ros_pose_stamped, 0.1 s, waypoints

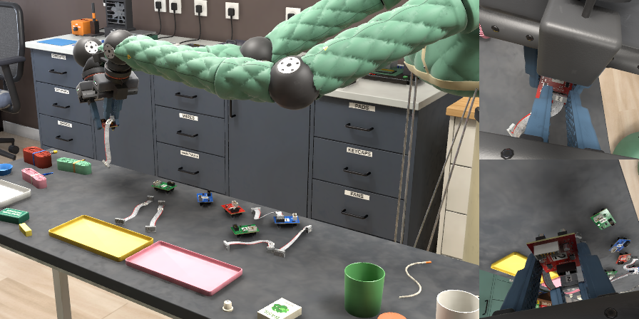R 1003 -144 973, -19 48 -86, -93 -37 0, 39. L 990 -128 1003, 18 -32 -93, -92 -40 -4, 16. Camera 942 1724 1521, -15 -93 -34, -99 16 0
right_pose: {position: {x: 1.0026, y: -0.1435, z: 0.9729}, orientation: {x: -0.799, y: 0.539, z: 0.221, w: 0.152}}
right_gripper: {position: 0.0389}
left_pose: {position: {x: 0.9897, y: -0.1280, z: 1.0028}, orientation: {x: 0.819, y: -0.542, z: 0.166, w: 0.087}}
left_gripper: {position: 0.0159}

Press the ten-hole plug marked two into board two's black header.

right_pose: {position: {x: 1.0029, y: -0.1429, z: 0.9733}, orientation: {x: -0.799, y: 0.539, z: 0.220, w: 0.152}}
right_gripper: {position: 0.0291}
left_pose: {position: {x: 0.9904, y: -0.1274, z: 0.9986}, orientation: {x: 0.818, y: -0.544, z: 0.162, w: 0.092}}
left_gripper: {position: 0.0000}
